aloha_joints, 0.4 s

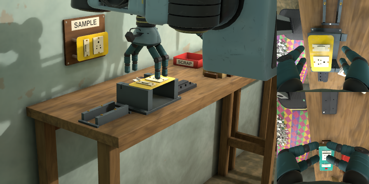R joints 104 90 -105 108 -90 88 -163, 397 -431 143, 0 0 -100, 100 0 0, 14, tips 19 -15 109, 19 15 109, -19 15 109, -19 -15 110. L joints 92 -1 -98 81 -87 84 83, 419 -72 112, 0 1 -100, 100 2 0, 94, tips 19 55 131, 19 -55 131, -19 -55 131, -19 55 131. Torso joints 675. Base. Camera -311 898 434, 59 -75 -31, -79 -62 0
[1.603, -0.017, -1.708, 1.407, -1.520, 1.461, 1.440, 0.84, 0.019, 0.055, 0.131, 0.019, -0.055, 0.131, -0.019, -0.055, 0.131, -0.019, 0.055, 0.131, 1.808, 1.580, -1.830, 1.881, -1.570, 1.545, -2.841, 0.12, 0.019, -0.015, 0.109, 0.019, 0.015, 0.109, -0.019, 0.015, 0.109, -0.019, -0.015, 0.110, 0.675, 0.000, 0.000, 0.000]

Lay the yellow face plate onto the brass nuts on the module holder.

[1.597, -0.085, -1.702, 1.354, -1.521, 1.458, 1.460, 0.84, 0.019, 0.054, 0.131, 0.019, -0.055, 0.132, -0.019, -0.055, 0.131, -0.019, 0.055, 0.132, 1.808, 1.579, -1.830, 1.881, -1.569, 1.544, -2.840, 0.12, 0.019, -0.015, 0.109, 0.019, 0.015, 0.109, -0.019, 0.016, 0.109, -0.019, -0.015, 0.110, 0.675, 0.000, 0.000, 0.000]
